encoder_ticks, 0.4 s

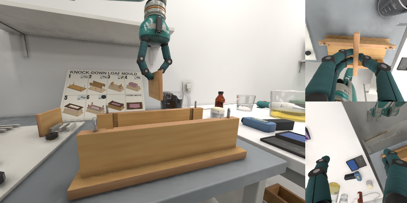R joints -19 109 70 116 -59 108 134, 317 -369 257, 0 -1 -100, 1 100 -1, 126, tips 0 -75 146, 12 74 147, -12 74 147. L joints 121 43 -73 82 -75 99 -1, 508 42 206, 0 1 -100, 37 -93 -1, 6, tips 0 11 145, 12 -12 146, -12 -12 147. Torso joints 436. Base. Head 7 9. Camera 196 11 172, 98 11 -15, 12 -99 0
1835,3291,2846,3368,1372,3279,3567,126,0,-75,146,12,74,147,-12,74,147,3420,2543,1222,2984,1199,3180,2035,6,0,11,145,12,-12,146,-12,-12,147,436,0,0,2048,2124,2146

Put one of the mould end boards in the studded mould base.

1833,3291,2844,3368,1371,3276,3566,126,0,-75,146,12,74,147,-12,74,147,3470,2365,1204,2835,1197,3161,2067,0,0,-11,132,12,7,138,-12,7,138,437,0,0,2048,2122,2146
